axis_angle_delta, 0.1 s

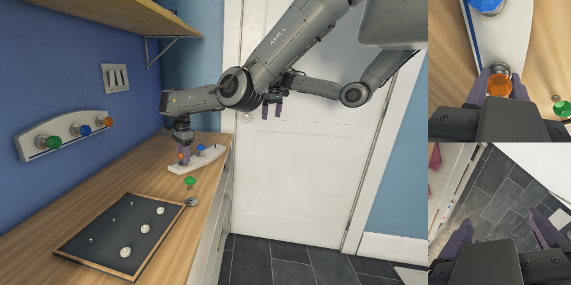R 544 -154 158, 0 0 -100, 0 -100 0, 94. L 529 378 50, 0 0 -100, -100 -4 0, 37. Base. Camera -170 708 405, 77 -53 -35, -56 -83 2

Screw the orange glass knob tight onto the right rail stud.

right position: -0.1 -0.1 0.0; rotation: -0.53 0.85 -0.04 0.1
left position: -0.6 0.0 -1.3; rotation: 0.02 0.01 -1.00 26.0; gripper: 2.7
base: 0.0 0.0 0.0
